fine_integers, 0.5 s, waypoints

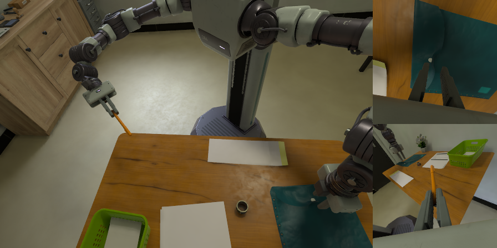R 608 -17 905, 0 93 -36, 100 0 0, 9. L 282 621 799, 0 0 -100, 64 77 0, 26. Camera 640 561 1450, -30 -53 -79, -78 61 -12
60809,-1712,90497,-14717,-14733,-10087,870,28205,62102,79903,10694,29522,-12,2627

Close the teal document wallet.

60819,-1752,90489,-14706,-14728,-10092,34,27579,61318,76903,9889,29794,16,1158
